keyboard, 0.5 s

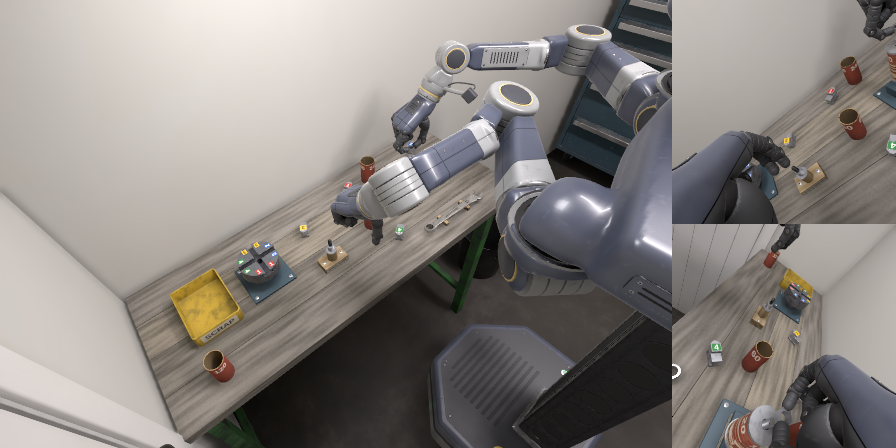R 134 636 773, 0 100 0, -88 0 -48, 5, tips 18 32 107, 18 60 108, 6 45 63, -10 42 56, -22 42 51. L -1 585 481, 0 100 0, 58 0 -81, 65, tips 15 -7 124, 24 -87 125, 6 -87 125, -9 -40 66, -22 -39 60. Base. Camera 800, -7 76 64, 100 9 0

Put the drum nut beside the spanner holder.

R> d8 r12 w5 e5 x5 L> x1
